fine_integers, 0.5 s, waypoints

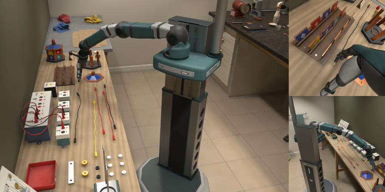R 118 -709 58, 47 17 -87, -61 -65 -45, 96, tips 15 -12 123, 21 105 124, 4 106 125. Base. Camera 1353 645 947, -72 -47 -50, -55 83 1
11802,-70939,5787,-25184,10756,-5361,9600,1504,-1239,12295,2127,10535,12436,388,10643,12515,0,0,0

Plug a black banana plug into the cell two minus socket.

13218,-69505,4549,-25211,10694,-5449,9582,1495,-1243,12296,2163,10556,12420,383,10662,12512,8,0,4
